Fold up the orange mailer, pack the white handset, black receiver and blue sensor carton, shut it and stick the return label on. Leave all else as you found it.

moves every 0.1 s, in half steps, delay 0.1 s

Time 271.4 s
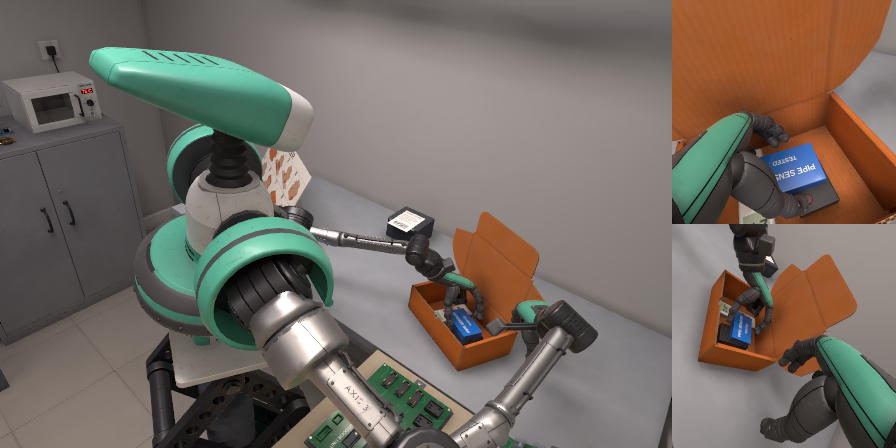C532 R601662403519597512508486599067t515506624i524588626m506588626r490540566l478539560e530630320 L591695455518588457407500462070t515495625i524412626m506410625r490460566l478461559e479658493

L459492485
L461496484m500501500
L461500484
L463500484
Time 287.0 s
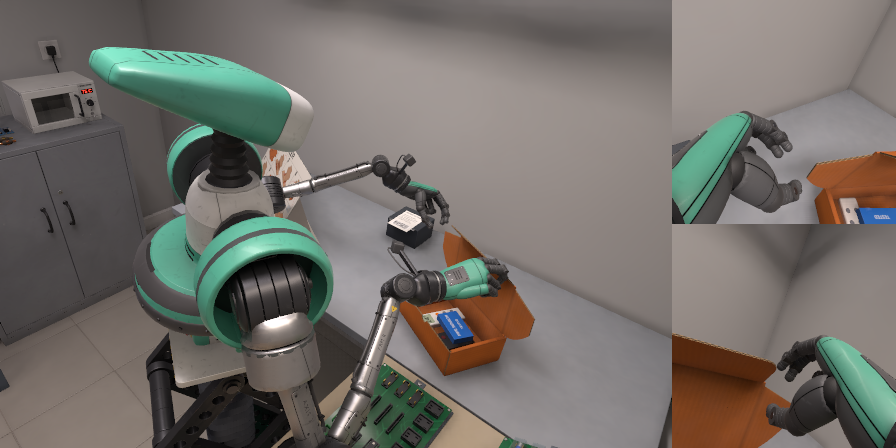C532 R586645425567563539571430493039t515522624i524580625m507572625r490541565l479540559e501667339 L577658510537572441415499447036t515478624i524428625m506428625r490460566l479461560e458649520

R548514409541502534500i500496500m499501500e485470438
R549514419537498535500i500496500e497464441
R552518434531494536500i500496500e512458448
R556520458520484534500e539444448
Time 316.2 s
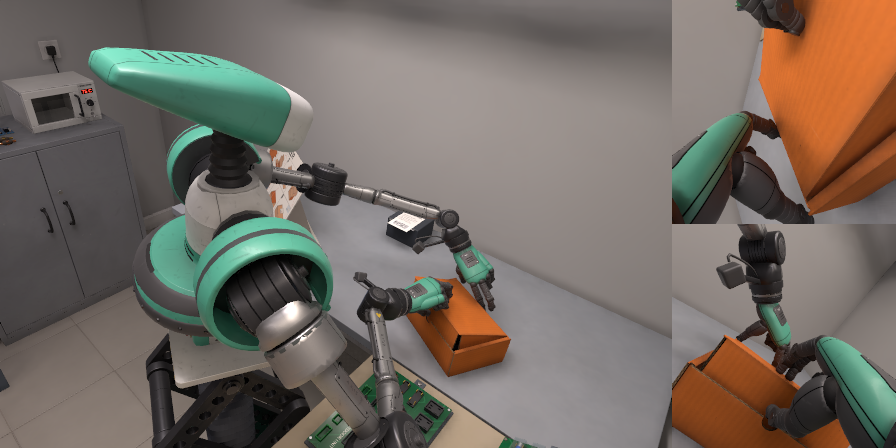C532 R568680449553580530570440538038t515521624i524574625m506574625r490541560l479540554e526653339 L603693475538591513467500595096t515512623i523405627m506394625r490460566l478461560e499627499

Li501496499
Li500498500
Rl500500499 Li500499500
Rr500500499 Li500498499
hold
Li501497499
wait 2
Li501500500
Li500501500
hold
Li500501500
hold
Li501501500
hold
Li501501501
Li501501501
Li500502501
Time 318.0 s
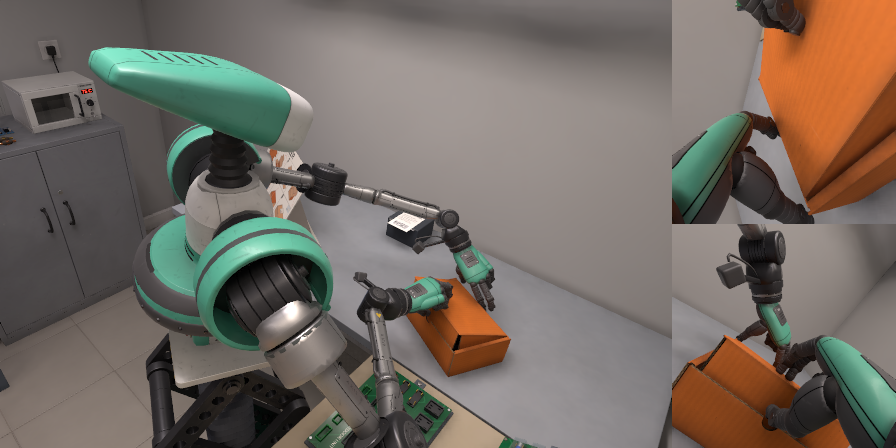C532 R568680449553580530570440538038t515521624i524574625m506574625r490542559l478540553e526653339 L603693475538591513467500595096t515512623i523402626m506394625r490460566l478461560e499627499

hold
Li500501500
hold
Li501499500
hold
R502502500 Li501498499
hold
Li501498499
hold
hold
Li500499500
Li500501500
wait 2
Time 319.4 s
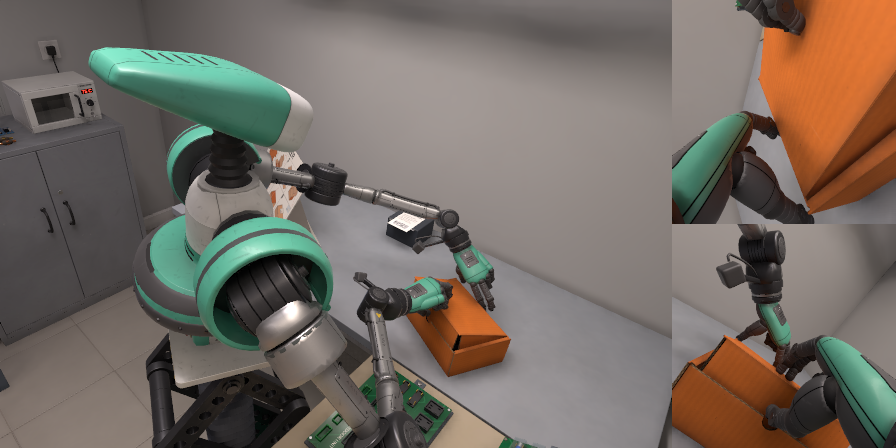C532 R568680449553580530570440538038t515521624i524574625m506574625r490542559l478540553e526653339 L603693475538591513467500595096t515512623i523403626m506394625r490460566l478461560e499627499

hold
Li500500501
hold
Li500501501
Li501502500
Li501500499
Li501498499
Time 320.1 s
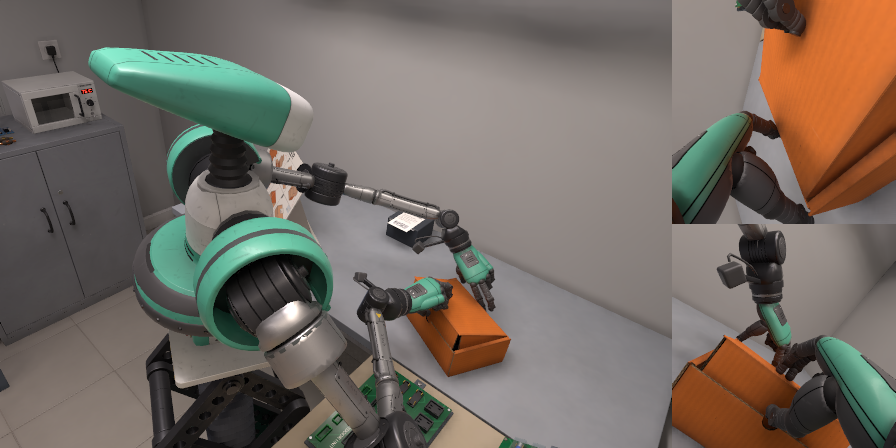C532 R568680449553580530570440538038t515521624i524574625m506574625r490542559l478540553e526653339 L603693475538591513467500595096t515512623i523403627m506394625r490460566l478461560e499627499

Li501493498
Li501490497
Li501489496
Li501488496
Li501489496
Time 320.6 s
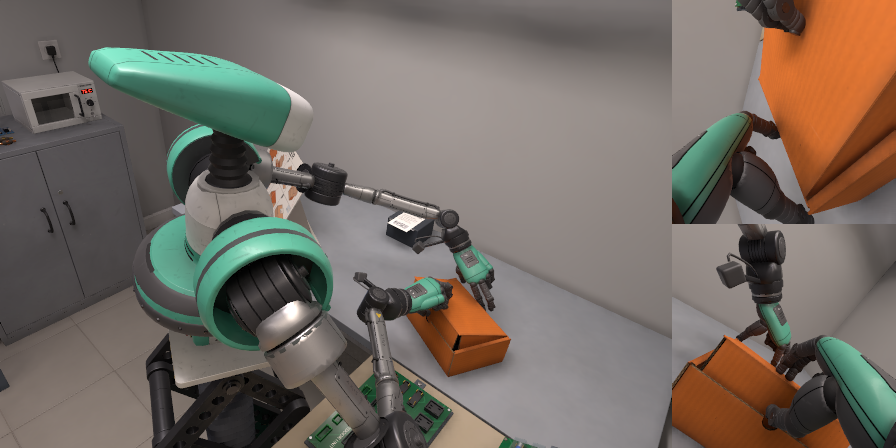C532 R568680449553580530570440538038t515521624i524574625m506574625r490542559l478540553e526653339 L603693475538591513467500595096t515512623i523402627m506394625r490460566l478461560e499627499

Li501490496
Li501492497
Rt501506499r500501499l500501499 Li501492497
hold
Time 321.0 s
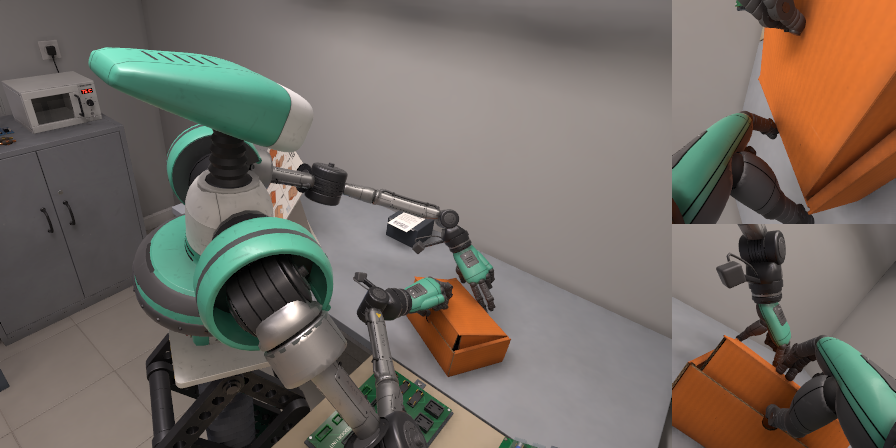C532 R568680449553580530570440538038t515521624i524574625m506574625r490542559l478540553e526653339 L603693475538591513467500595096t515512623i524394624m506394625r490460566l478461560e499627499

hold
Li501499499
Li501501500
Li501501500
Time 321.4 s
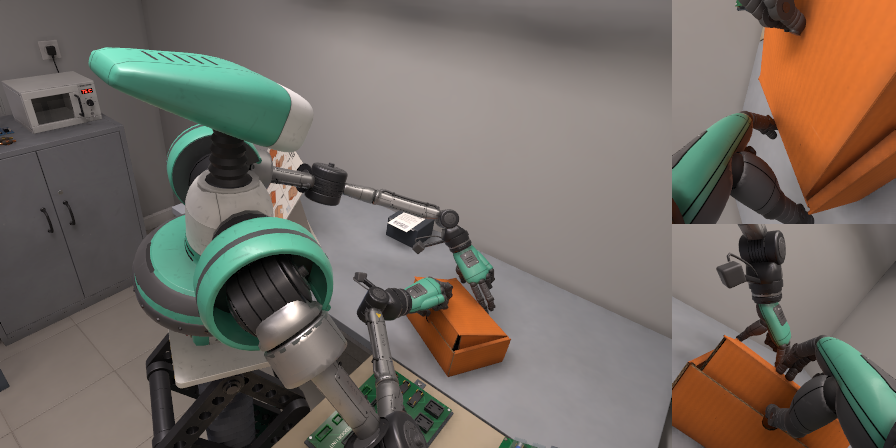C532 R568680449553580530570440538038t516521624i524574625m506574625r490542558l478541553e526653339 L603693475538591513467500595096t515512623i524390623m506394625r490460566l478461560e499627499

Li501501501
Li501502501
hold
Li501503501
Li501503501
Li501503501
Li501504501
Li501505501
Li501505502
Li500507502
Li500507502
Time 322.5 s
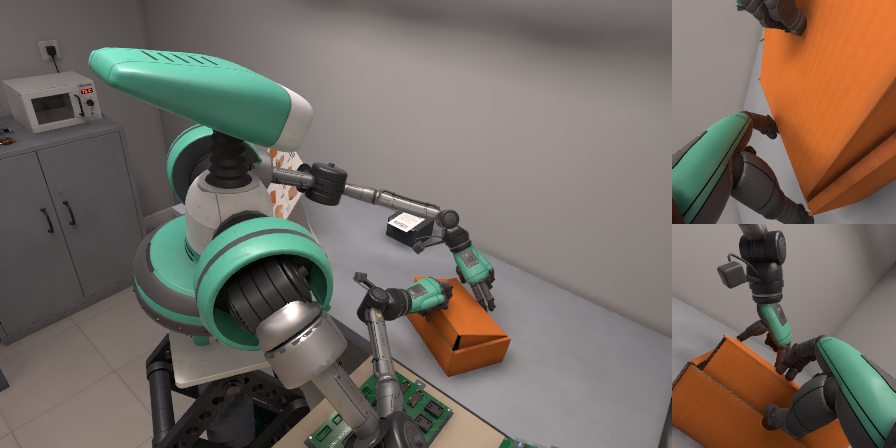C532 R568680449553580530570440538038t516521624i524574625m506574625r490542558l478541553e526653339 L603693475538591513467500594096t515512623i524397625m506394625r490460566l478461560e499627499

Li500504501
Li501501500
Li501499500
Li501500500
Li501499500
hold
Rt499506499
hold
Li500500499
hold
R503502497498500500500t500504500i499498500m500498500 Li500499500
R507500484496498507500t500501500i500499500m500499500 Li500501501
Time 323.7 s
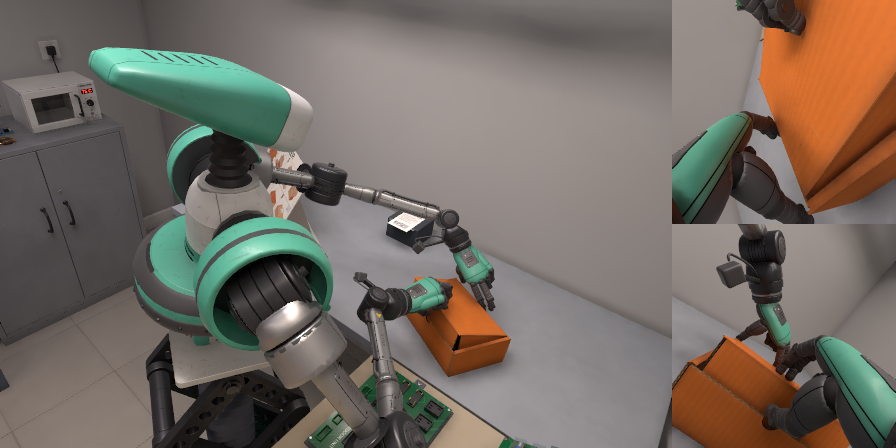C532 R568680449553580529570440538038t515521624i524574625m506574625r490542558l478541553e526653339 L603693475538591513467500595096t515512623i523402626m506394625r490460566l478461560e499627499

R508500471493496512500t500499500i500501500m500501500
R502502473491498514500t500498500i500501500 Li500501500
R492510483493500514500t500497500i500502500m500502500
R486522493496500507500t500497500i500502500m500502500 Li501498499
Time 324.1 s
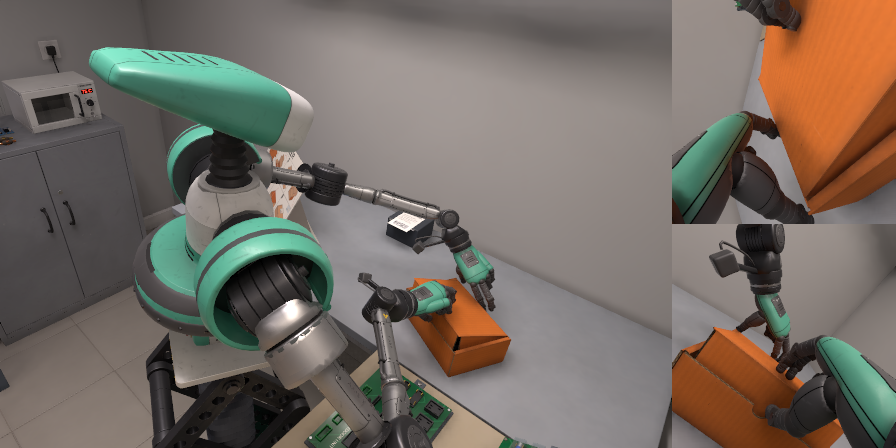C532 R568681444546585526574447542041t516520624i524576626m507576625r490542558l478541552e527650336 L603693475538591513467500595096t515512623i523402626m506394625r490460566l478461560e499627499

R486536495500500498500t500496500i500503500m500503500e491506496 Li501495499
R489548496507500486500e480514494 Li501493499
R491550496511500479500 Li500495499
R493542497510500483500 Li500496499
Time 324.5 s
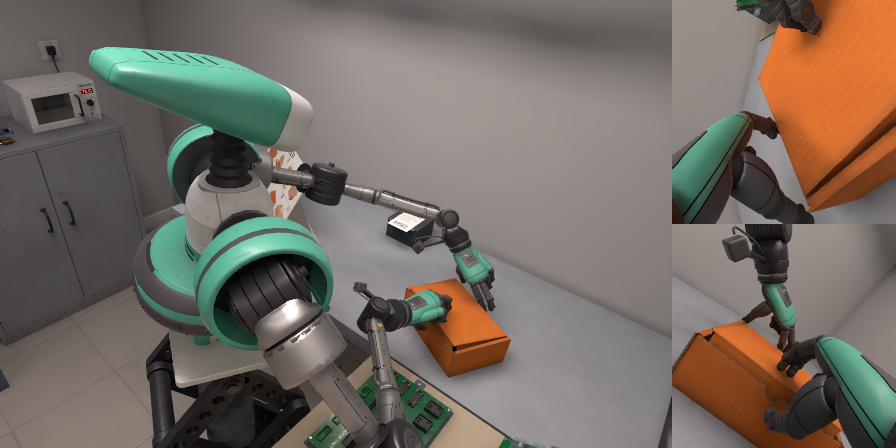C532 R566688443549582528572443541049t516516624i524580626m507580625r490542558l478541552e525651335 L603693475538591513467500595096t515512623i524396625m506394625r490460566l478461560e499627499

R496528501m500499499 Li500497499
R499520502m500497499
R498522500i500499499
R498520500499498502500i500498499m500495500 Li501498499
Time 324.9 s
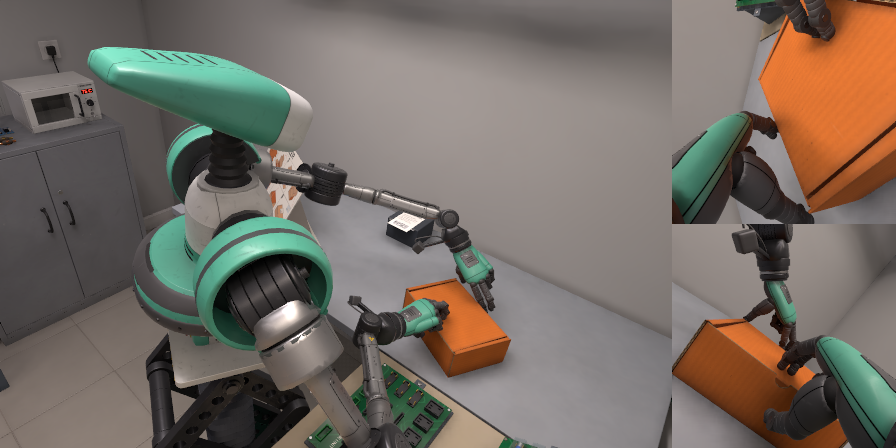C532 R566692443555578531568437538052t516516624i524582626m506583624r490542558l478541552e522654335 L602693475539591513467500595096t515512623i523394624m506394625r490460566l478461560e499627499

Rm500493500
Ri499495500m500491500 Li501499500
Ri499494500m500490500
Rm500489501
Ri500494500
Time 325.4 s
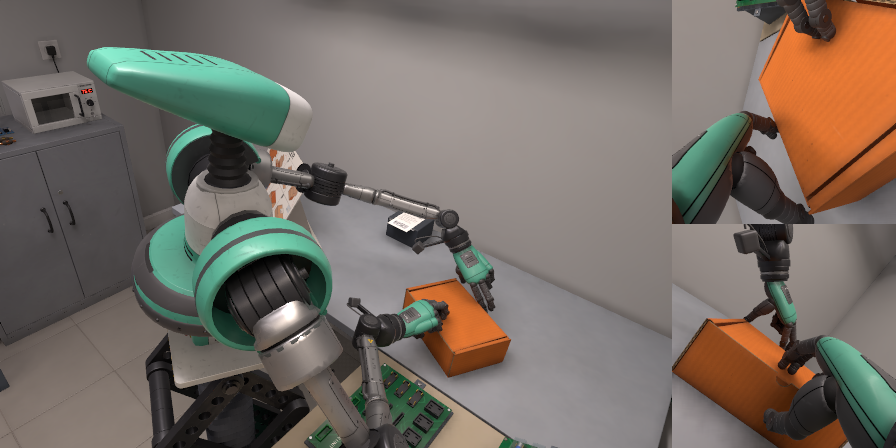C532 R566692443555577531567436538053t516515624i524582625m506584624r490542558l478541552e522654335 L602692475539591513467500595096t515512623i524394624m506394625r490460566l478461560e499627499

Ri500494500m500488500
Ri500494500m500488500
Ri500494500m500487499
Rm500486499 Li501500500
Ri500494500
Rm500486499
Rm500485499
Ri499494500
Rm500485498
Rm500484498
Rm500484497
hold
Ri500495499m500484497
hold
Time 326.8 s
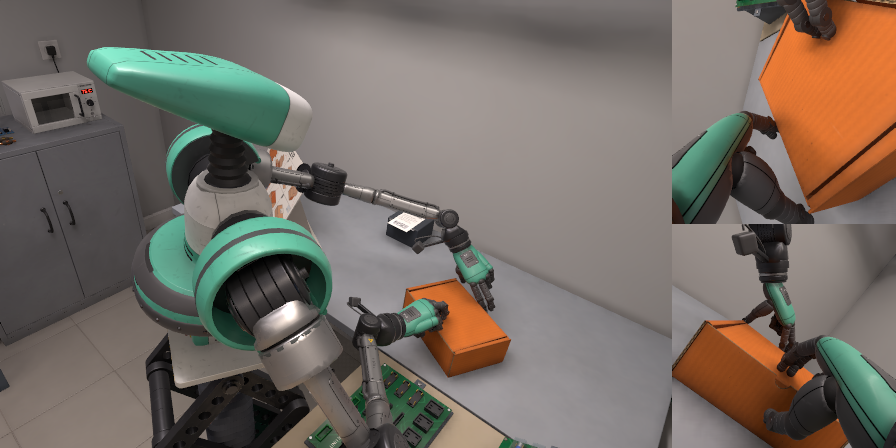C532 R566691443556577532567436538049t516515624i524579626m506581625r490542558l478541552e522654335 L602692475539591513467500595096t515512623i524394624m506394625r490460566l478461560e499627499

Ri500496499m500483497 Li501500500
Li500501500
hold
Rm500483496 Li500501500
Rm500482496 Li501501500
Ri500497500 Li501503501
Li500504501
Rm500482496 Li500505502
Ri499498500
Rm499481496
Li500501500
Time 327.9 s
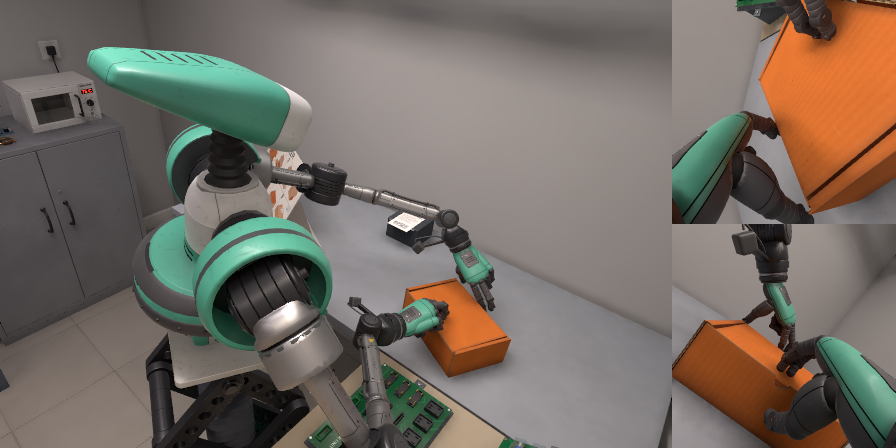C532 R566691443556577532567436538049t516515624i524578625m507581625r490542558l478541552e522654335 L602692475539591513467500595096t515512623i523401626m506394625r490460566l478461560e499627499

Li501499499
Ri500498500 Li501497499
Rm500480495
hold
Ri500499500
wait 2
Rm500479495
hold
Li500500499
hold
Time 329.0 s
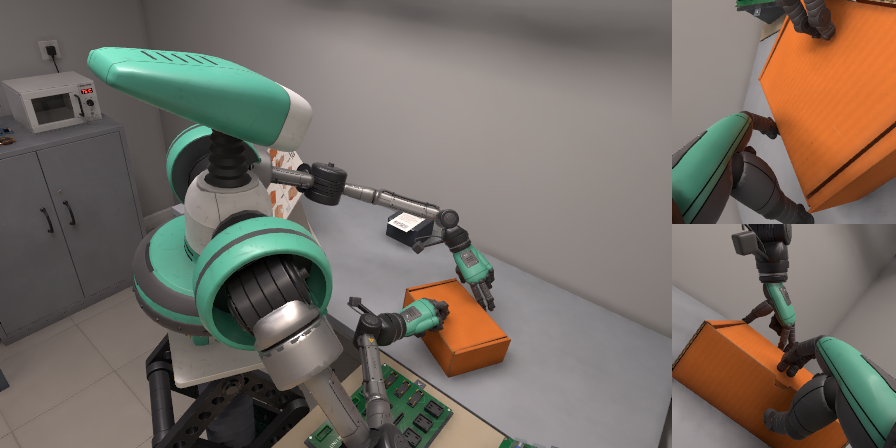C532 R566691443556577532567436538049t516515624i524579625m506580625r490542558l478541552e522654335 L602692475539591513467500595096t515512623i524399626m506394625r490460566l478461560e499627499

Li499500500
Ri501500500m500478494 Li500502501
Li500503502
hold
Rm499478494 Li500501500
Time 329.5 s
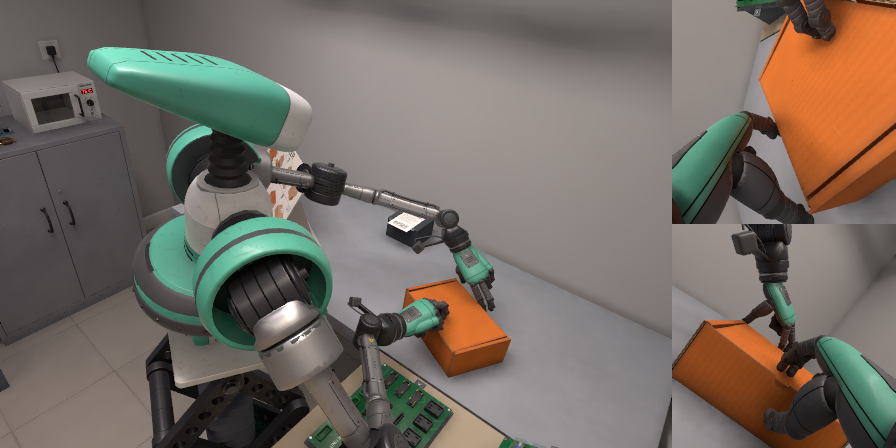C532 R566691443556577532567436538049t516515624i524579625m507580625r490542558l478541552e522654335 L602692475539591513467500595096t515512623i523401626m506394625r490460566l478461560e499627499

Ri499500500 Li500499499
Li501497499
Rm499477494 Li501491497
Li501490497
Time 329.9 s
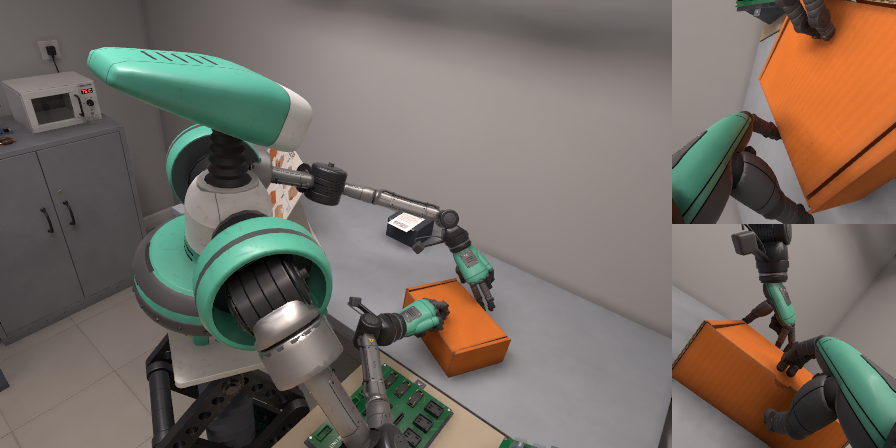C532 R566691443556577532567436538049t516515624i524579625m507580625r490542558l478541552e522654335 L602692475539591513468500595096t515512623i523405627m506394625r490460566l478461560e499627499

Li501490497
Ri500501500 Li501491497
Li501492497
hold
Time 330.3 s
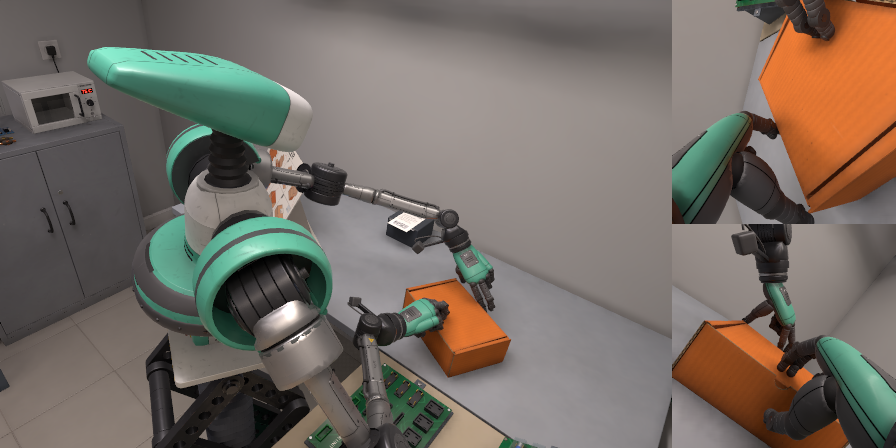C532 R566691444556577532566436538049t516515624i524579625m506580625r490542558l478541552e522654335 L602692475539591513467500595096t515512623i524396625m506394625r490460566l478461560e499627499

Rm499476494
hold
hold
Rm500476493
hold
Ri500499500
hold
Rm499476493
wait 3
Li500498499
Rm499475494
hold
hold
Rm500475493
hold
hold
Li501496498
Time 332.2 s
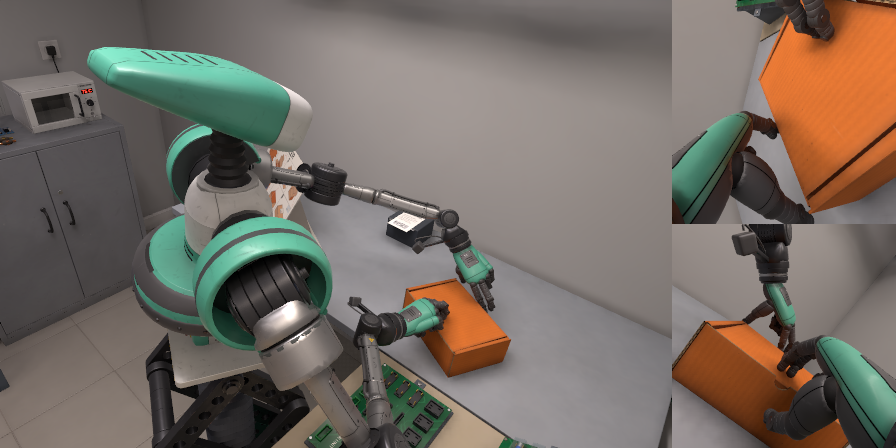C532 R566691443556576532566436538049t516515624i524579625m507579625r490542558l478541552e522654335 L602692475539591513467500595096t515512623i523395624m506394625r490460566l478461560e499627499

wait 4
Rm499475492 Li501496498
Li501496498
Li501495498
Li501495497
Li501495497
hold
Li501495497
hold
hold
Li501495497
Li501495497
hold
Li501495497
hold
hold
Li500495497
Rm498475493
hold
Li501495497
hold
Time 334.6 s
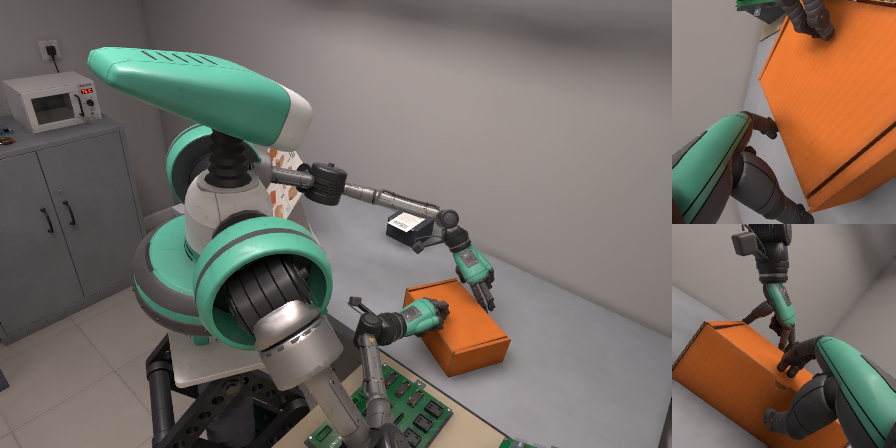C532 R566691444556576532566436538048t516516624i524579625m505579625r490542558l478541552e522654335 L602693475539591513467500595096t515512623i524392623m506394625r490460566l478461560e499627499

hold
hold
Rm501475493 Li501496498
hold
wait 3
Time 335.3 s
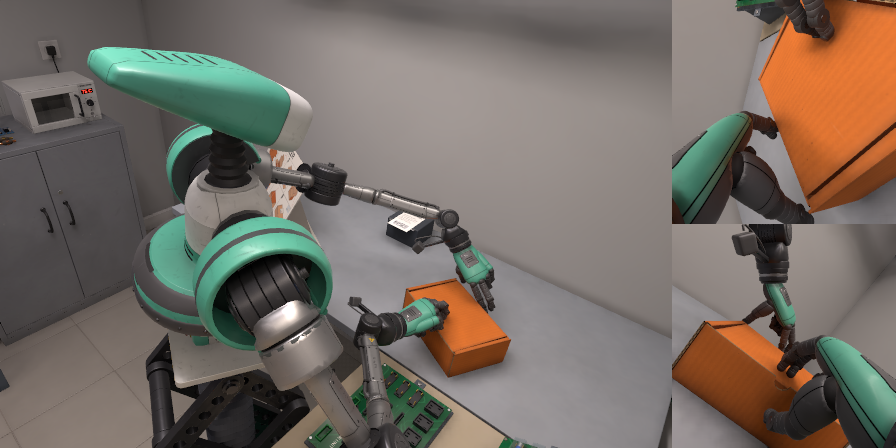C532 R566691444556576532566436538048t516516624i524579625m506579625r490542558l478541552e522654335 L602692475539591513467500595096t515512623i524392623m506394625r490460566l478461560e499627499

hold
Li501496498
hold
hold
hold
hold
Rm499476493
hold
hold
hold
Li500496498
hold
Rm500476493
hold
hold
Ri500501500
hold
Li501496498
Ri500499500
Ri500499500
hold
hold
hold
Li501495497
Li501495497
Li501495497
Li501496498
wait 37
Li500497498
hold
hold
Li501496498
hold
hold
hold
R494494499 L508466508i501495497
R493466497 L516428517e509460512
R488450491 L524402523i500498499e512446509
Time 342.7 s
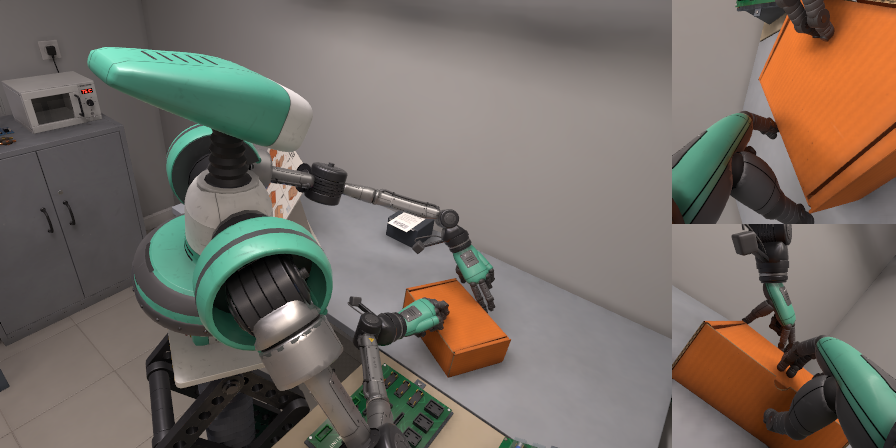C532 R566691443555577531567436538047t516516624i524579625m507576624r490542558l478541552e522654334 L603691476538591513468500595096t515512623i524393624m506394625r490460566l478461560e499626499

R482444484m500501501r500500501l500500501 L518408523t500492502i500504502m500502500
R477454483t500499500m500518506r500498503l500499504 L498430519496488493500t500486502i500510502m500508500
R480462484t499499500m500521506r500498504l500499503 L475454518490476484500t500483501i500513501m500512500
R485466487498498500500t499503500i500498500m500506504r500498507l501498506e507480484 L459472518485470479500t500488500i500512500m500512500
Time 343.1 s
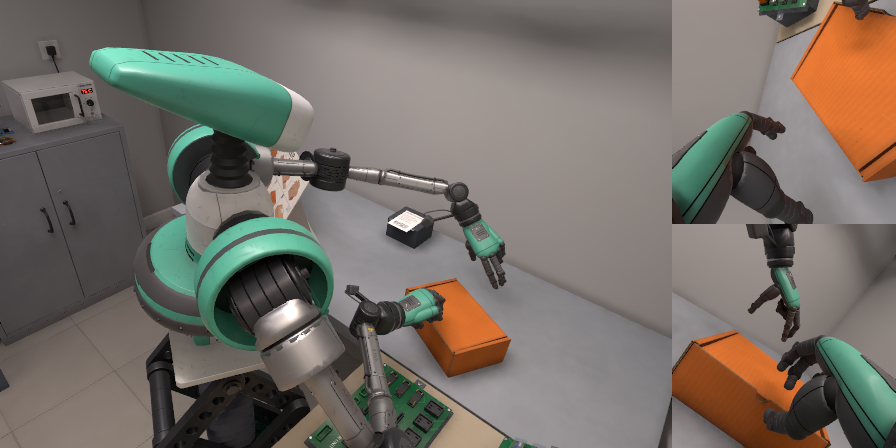C532 R563681441554579531568438539040t516515624i524579625m506563621r490542559l478541554e523651331 L606673480540591514465501594095t515506624i524397625m506396625r490460566l478461560e500617504

R510456481488486503500t499507500i500495500 L453470519482466477500t500490500i500511500m500512500
R537446473479470507500m500496501 L453466519482462475500t500489500i500512500m500512500
R554442467474462510500t500506500i500495500m500498500 L452466515482462475500t500485500i500512500m500512500
R550446470474464510500t500504500i500495500 L455470509482466477500t500487500i500511500m500512500
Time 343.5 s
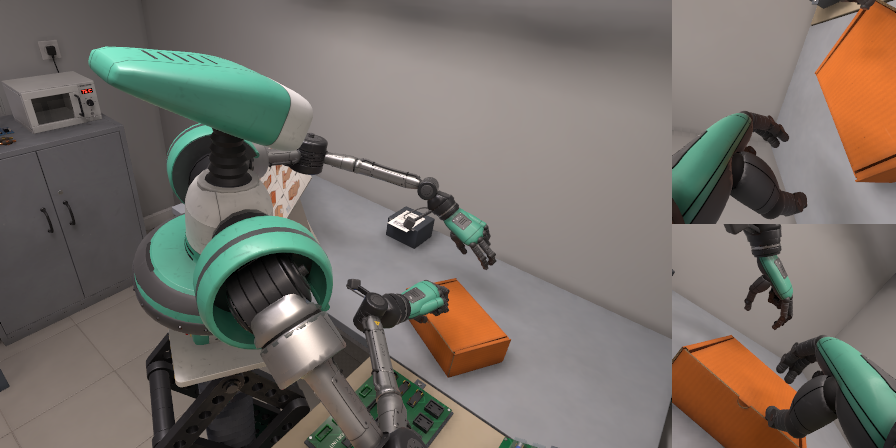C532 R564673437549582530565443550037t515520624i524575625m506570625r490540566l479539559e526642324 L598666484550585515446517582063t515491625i524413626m506412625r490460566l478461560e485615523

R545448473476466510500i500495500 L458472506483470479500t500490500i500512500m500512500e436540533
R544452475478466509500t500505499i500498500m500497499 L460470512483468479500t500502500i500504500m500505500e433578520
R549456472476464510500t500501500i500499500m501500500 L457466518482464477500t500497499i499503499m500502499r500500499l501500499
R554460469474460510500i500499500m500501500 L456462523481460474500t500501500i500502500m500502500
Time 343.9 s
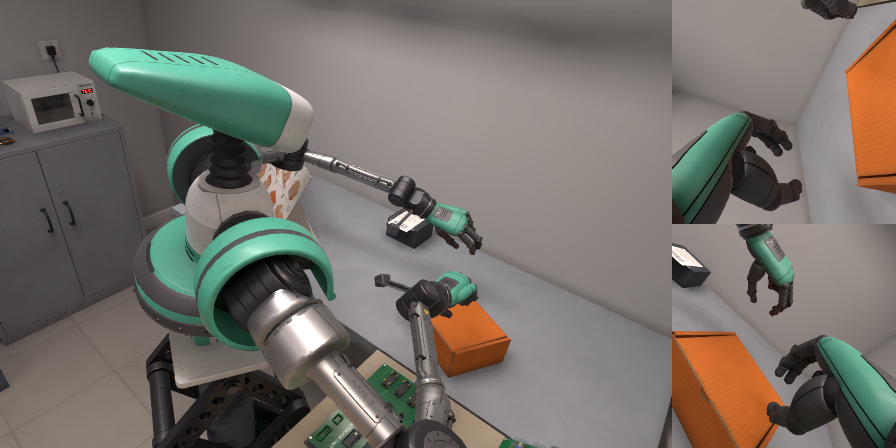C532 R573664431537590525553458573030t515524624i524570625m506569625r490540566l479539560e530624317 L590660485559579517434535566037t515478625i524427626m506426625r490460566l478461560e471621530

R558472466474456510500i500499500 L456468523481458474500t500496500i500505500m500505500
R558486466478454509500 L458472524481458474500
R562504465479450509500 L457480535484456475500i500501500m500501500
R565518462481446508500 L454492548484450477500t500493499i500503500m500503499r500500499l500499499
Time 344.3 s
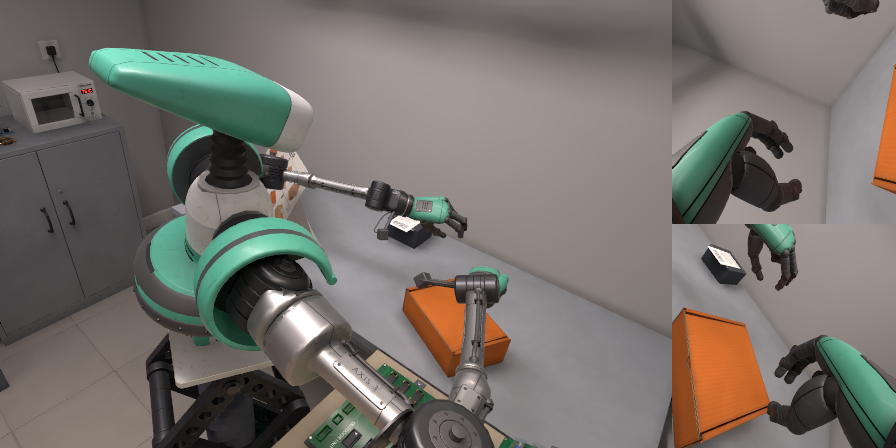C532 R584658424525595517531475592030t515525624i524569625m506570625r490540566l479539560e533614316 L581653489567570525427554542033t515477624i524430625m506429625r490460566l479461559e458637529

R564526465482446510500 L450510567485444481500t500499500i500501500m500501500r500500501l500500501
R556528468483450508500 L452534585486440485500r500500501l500500501
R547524475487458507500 L456552601487440489500i500499500
R536520479491468504500 L457562605488438491500e469540466
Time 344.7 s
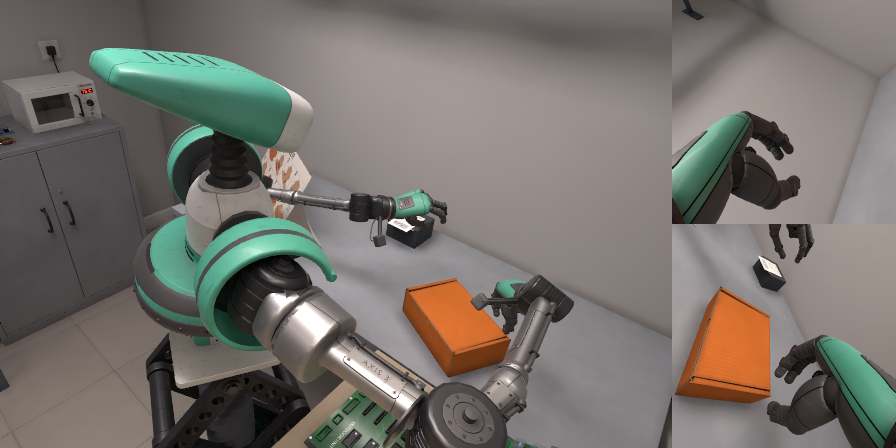C532 R596663417513598512498488599030t515525624i524569625m506570625r490540566l479539560e539616324 L571653502565564541427567510028t515474624i524432625m506431625r490460566l479461560e447649524

R523512486493480504500 L457564607488438493500t500501500e482534467
R510506491496490501500 L459564604490438492500e492532467
L459566604488438493500e502532465
L460564602488438493500e512530462
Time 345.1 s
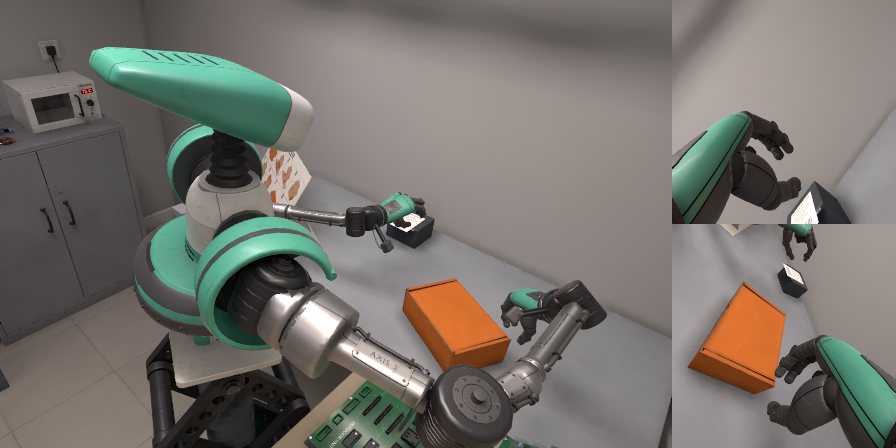C532 R601666414509599509482492598030t515525624i524569625m506570625r490540566l479539560e543617331 L562665523549564559434572476030t515476624i524431625m506431625r490460566l479461560e442656518

L468564592488444494500e519526467
L479564577493460496500
L494560555496476499500
L504552534
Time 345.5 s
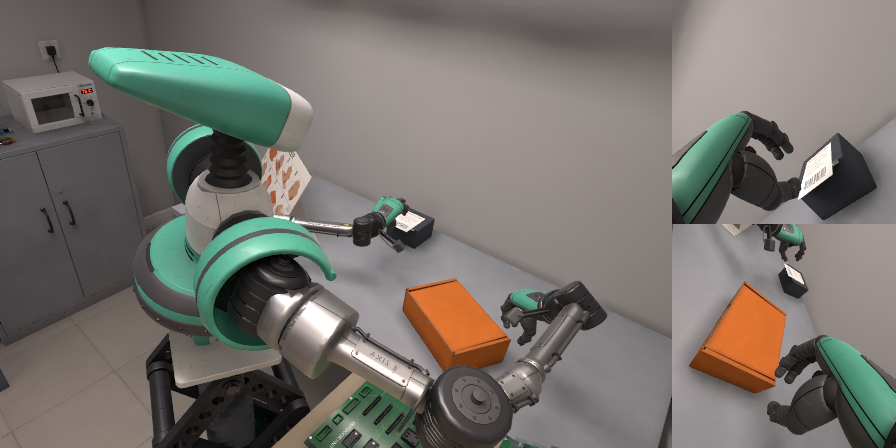C532 R601666414509599509482493598030t515525624i524569625m506570625r490540566l479539560e543617331 L556676541530567568451572451030t515476624i524431625m506431625r490460566l479461560e445661512

L508536517
L504520507
hold
hold
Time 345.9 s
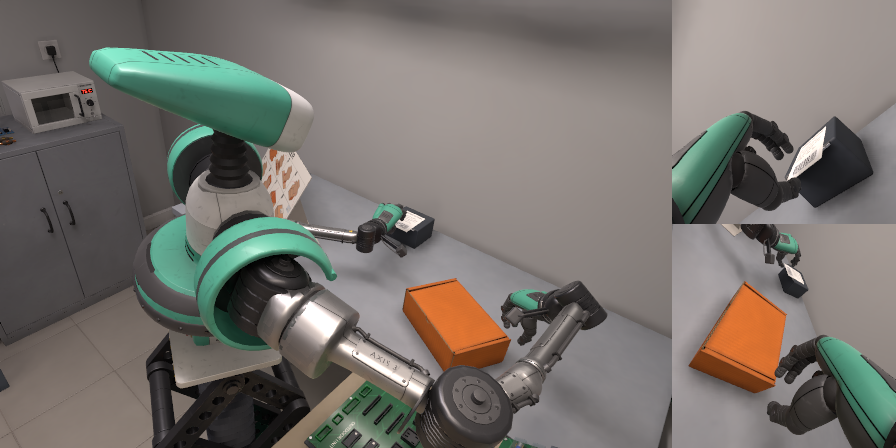C532 R601666414509599509482493598030t515525624i524569625m506570625r490540566l479539560e543617331 L556684546527567569453572448030t515476624i524431625m506431625r490460566l479461560e447662510

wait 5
L505516505t500499500
L511528510t500494499i500503499m500502499r500500499l500500499
L514528517t500498500i500502500m500502500l500500499
L515514519t500497500
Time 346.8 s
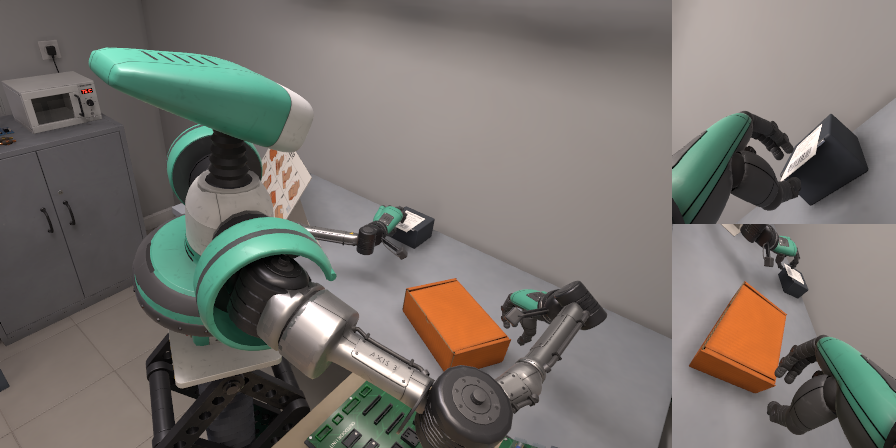C532 R601666414509599509482493598030t515525624i524569625m506570625r490540566l479539560e543617331 L557687547527567569453572448029t515475624i524431625m506431625r490460566l479461560e448662509

L514506517t501493498i499503499m500503499r500499498l500500499
L511502512t500499500i499500500m500501500r500500501l500500501
L508500506t500495499i500503499m500503499r500500499l501500500
Lt499504501i501499501m500500501r500500501l501500501
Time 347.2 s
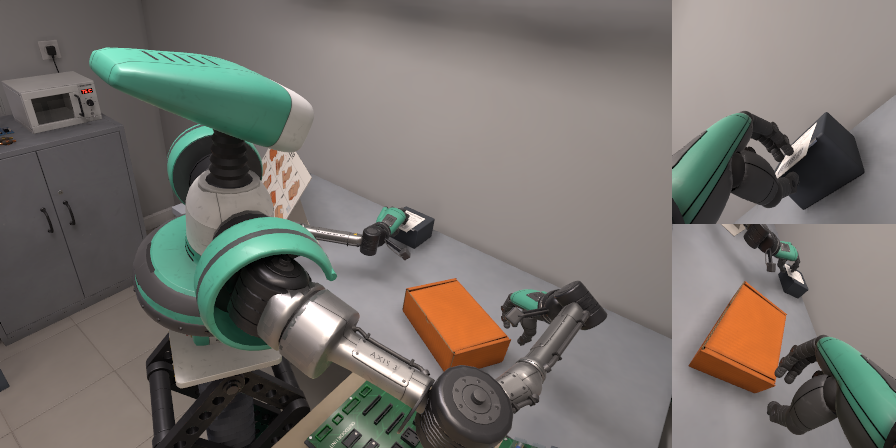C532 R601666414509599509482493598030t515525624i524569625m506570625r490540566l479539560e543617331 L560689550527567569453572448020t516469623i523434624m506434624r490460565l478461559e451662509

hold
L498498500t500501501i500500501m500501501r500500501
Lt500497500i500505500m500505500
Lt500496500
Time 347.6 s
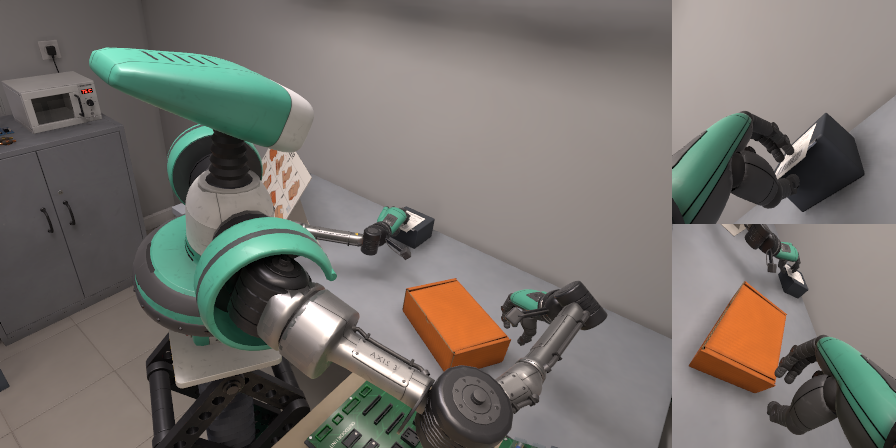C532 R601666414509599509482493598030t515525624i524569625m506570625r490540566l479539560e543617331 L560689551527567569453572448022t515471624i524434626m506435625r490460566l479461560e451662509

L500500500t500496500i500506500m500505500
Lt500497500i500505500m500505500
Lt500497500i500505500m500505500
Lt500496500i500506500m500505500
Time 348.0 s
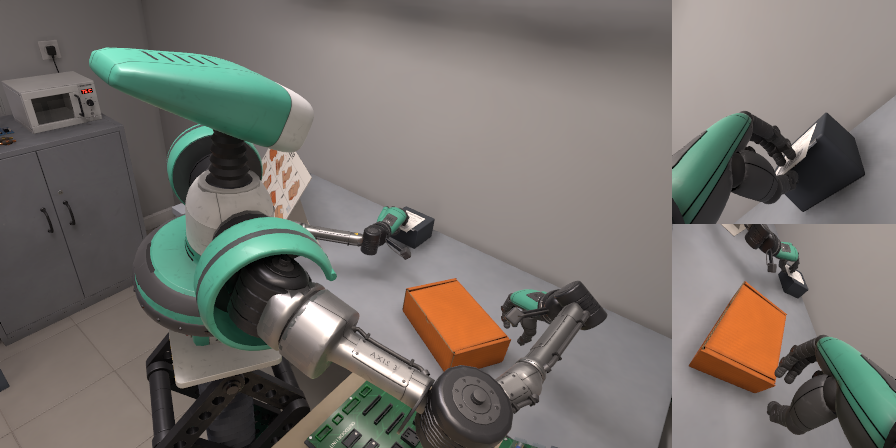C532 R601666414509599509482493598030t515525624i524569625m506570625r490540566l479539560e543617331 L560689551527567569453572448011t515467624i524441626m506441625r490460566l479461560e451662509

Lt500496500i500501500m500505500
Lt500495500m500505500
Lt500497499i499504499m500502499
Lt501492497i499507498m500504497r500500498l500500499
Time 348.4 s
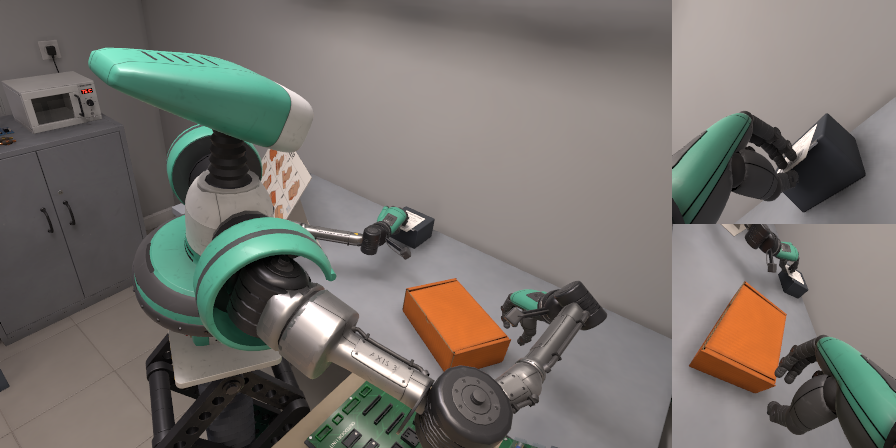C532 R601665413509599509482493598030t515525624i524569625m506570625r490540566l479539560e543617331 L560689551527567569454572448008t515466625i524442626m506444627r490460566l479461560e451662509

L500502502500500500500r500500497l500500498
Ll500500497
Lr500500497
Ll500499498
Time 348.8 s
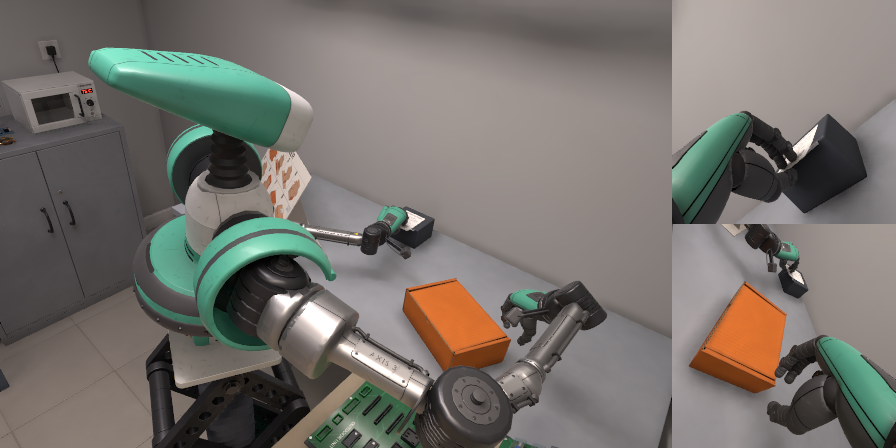C532 R601666413509599509482493598030t515525624i524569625m506570625r490540566l479539560e543617331 L560689551527567569454572449005t515464624i524444626m507445625r490460563l479461557e451662509

Lt501493498i498506498m499504498r500499498l500499498
Lt501492498i498507498m499505498r500499498
Lt501491498r500499498l500499498
Lt501490497i499508497m500506498r500499497l500499498
Lt502489496m500506497l500499498
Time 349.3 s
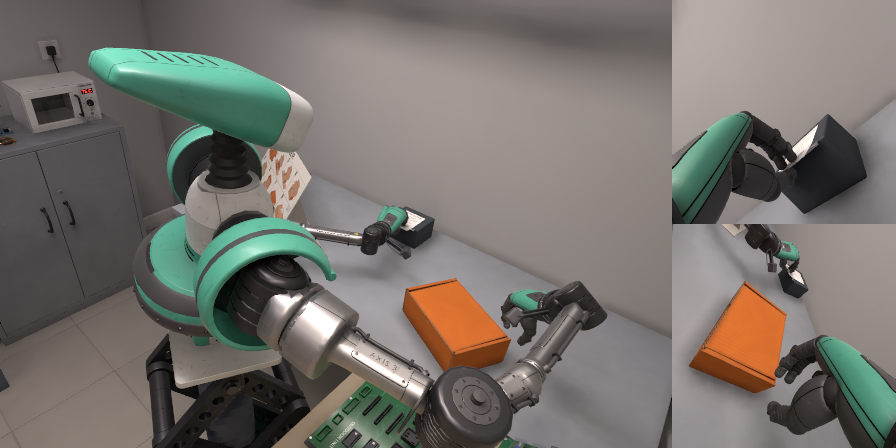C532 R601666413509599509482493598030t515525624i524569625m506570625r490540566l479539560e543617331 L560689551527567569454572449004t515463624i524444626m506445625r490459560l478460554e451662509

L500502502t502489496i498509497m500507497r500499497l500499498
L503480503l500499498
L506456509t501491497
L511436512t501491497m499506497r499499499e507484519
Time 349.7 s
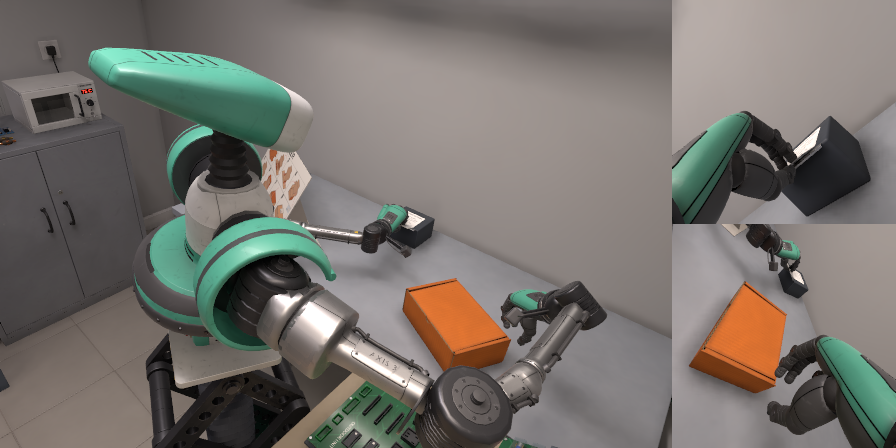C532 R601666414509599509482493598030t515525624i524569625m506570625r490540566l479539560e543617331 L561686551527567569454572449000t516460623i523447625m506448624r490458557l478458552e451661509

R500498498 L511430512t500494498i499505498m499504498
L511428512t500496499i500503499m499503499l500500499
L509430512m500503499r500499499
L509428510
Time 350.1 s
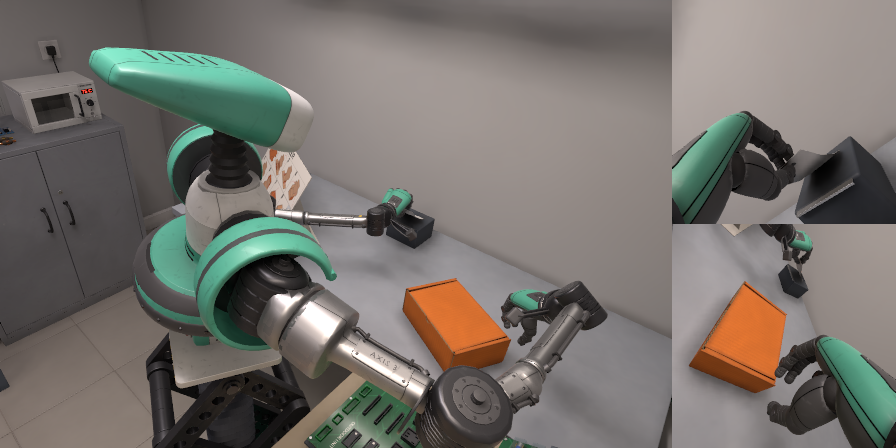C532 R601665413509599509482493598030t515525624i524569625m506570625r490540566l479539560e543617331 L563673554527567569454572448000t515460623i523448625m506448624r490457556l478458551e453658513

L508436508t500495499
L505458505
L500482502
hold
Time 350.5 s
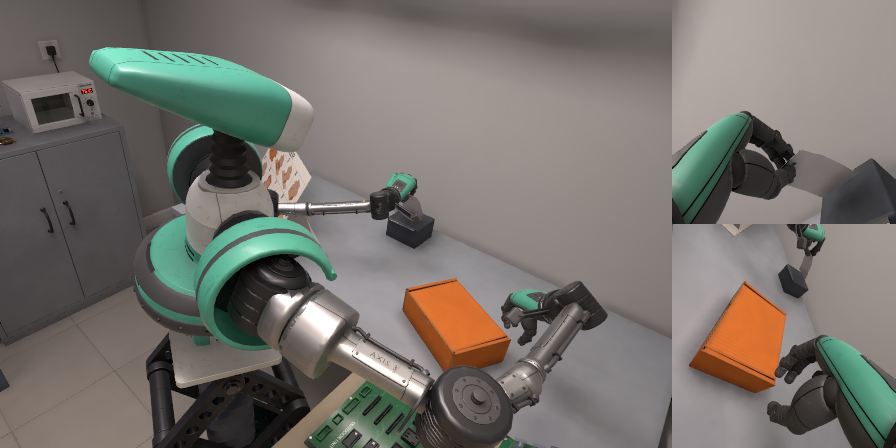C532 R601665413509599509482493598030t515525624i524569625m506570625r490540566l479539560e543617331 L564662555527567569454572448000t515460623i523448625m506448625r490457556l478458551e455656515

Li499504499m500505498
hold
L504496474501504498500
L512490429505510497500t499493498e504506489
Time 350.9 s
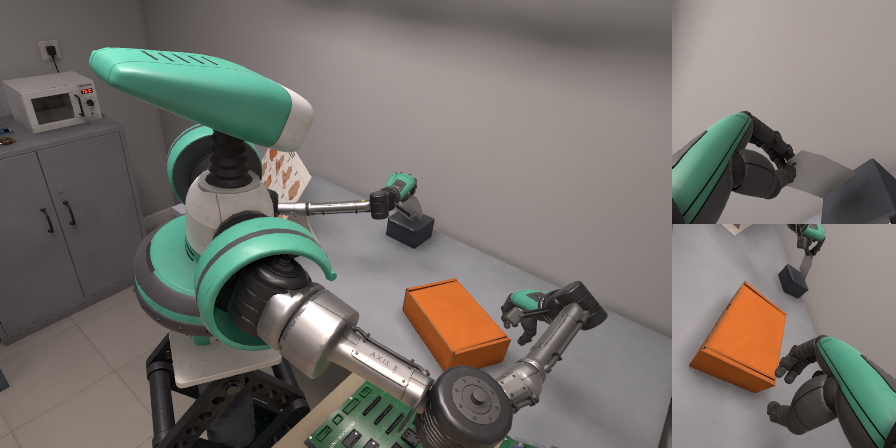C532 R601665413509599509482493598030t515525624i524569625m506570625r490540566l479539560e543617331 L564662555527567569454572448000t515460623i523448625m507449625r490457556l478458551e455656515

L518484391507514494500e508512482
L519480379509514494500
L519480379509514494500
L521480378509516494500
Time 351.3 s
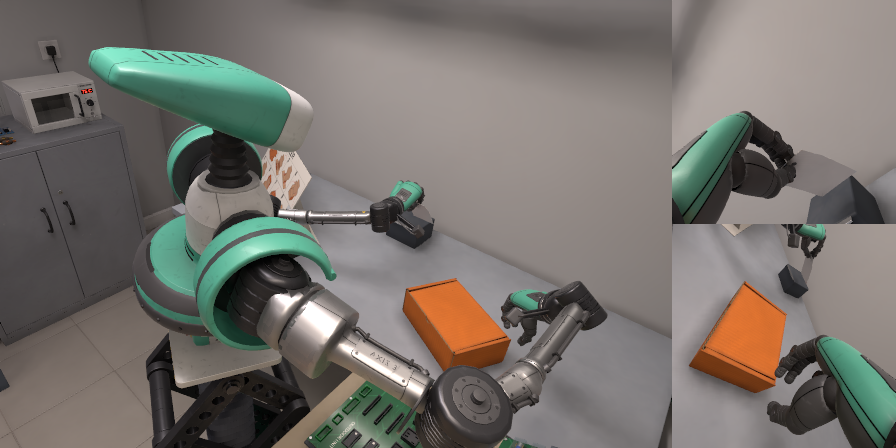C532 R601666413509599509482493598030t515525624i524569625m506570625r490540566l479539560e543617331 L568659534536562570452576456000t515460624i523448625m507449625r490457556l478458551e456658511

L521482380509516494500
L519482380509516494500e527512467
L519482380507516494500e529508466
L521486380507516494500e530508462
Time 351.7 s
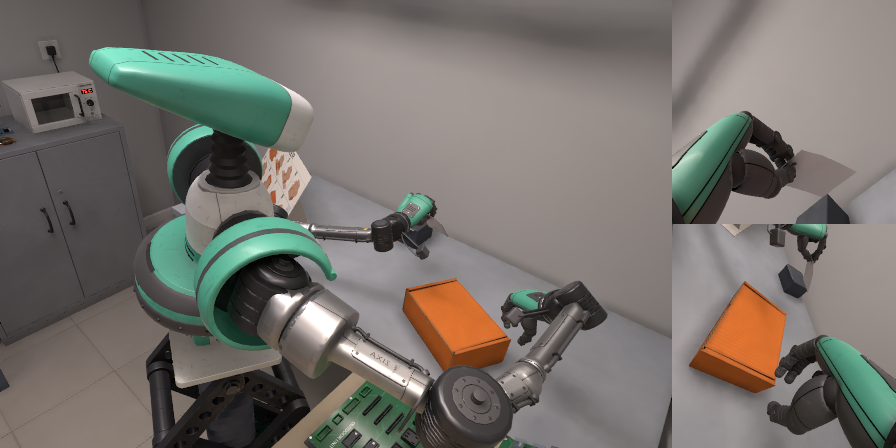C532 R601666413509599509482493598030t515525624i524569625m506570625r490540566l479539560e543617331 L572655510546556569451581466000t515460624i523448625m507449625r490457556l478458551e461662504

L523494380505516495500e532510453
L525500379505518495500e532508451
L525502379503518495500e533506449
L525504379503518495500e533504447
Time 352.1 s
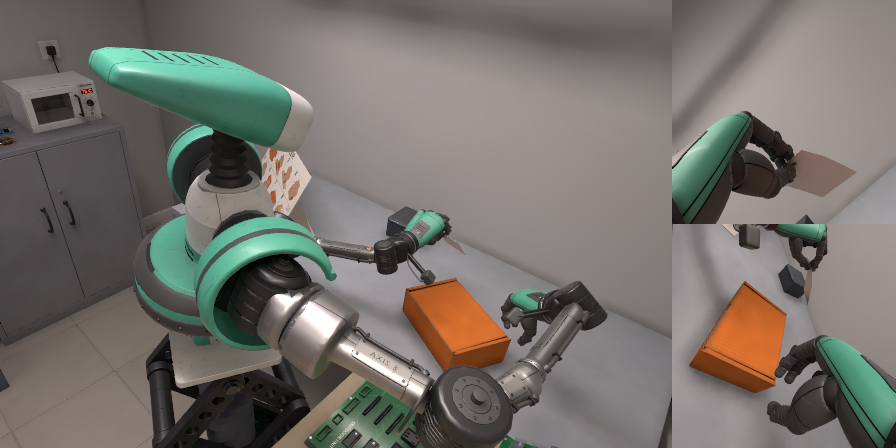C532 R601665413509599509482493598030t515525624i524569625m506570625r490540566l479539560e543617331 L577654486555552565451583475000t515460624i523448625m507449625r490457556l478458551e467664495

L525506379503516495500e534502445
L526504381503516495500e534498445
L526502381503518495500
L525504379503518495500
